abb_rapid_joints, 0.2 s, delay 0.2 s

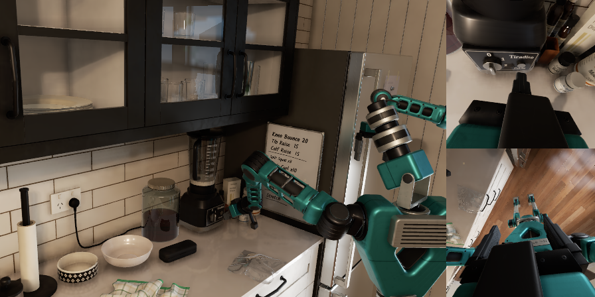R joints 154 8 -101 80 -28 101 -108, 283 21 439, 0 0 -100, 0 -100 0, 94. L joints -58 136 15 91 39 -38 119, 589 480 70, 65 44 -62, 56 -83 0, 0. Torso joints 234. Camera -1004 685 781, 96 -10 -25, -9 -99 6
T_ROB_R: MoveAbsJ [153.7,7.8,-100.5,79.6,-27.7,101.3,-107.7], vmax, fine, tool0;
T_ROB_R: g_MoveTo 94.0;
T_ROB_L: MoveAbsJ [-57.6,135.8,15.1,91.1,39.0,-38.0,119.4], vmax, fine, tool0;
T_ROB_L: g_MoveTo 0.0;
Set_torso [233.7];

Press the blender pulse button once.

T_ROB_R: MoveAbsJ [153.7,7.8,-100.6,79.9,-27.8,101.2,-107.6], vmax, fine, tool0;
T_ROB_L: MoveAbsJ [-56.2,135.4,14.7,96.0,36.3,-41.5,122.6], vmax, fine, tool0;
T_ROB_L: g_MoveTo 0.9;
Set_torso [234.6];
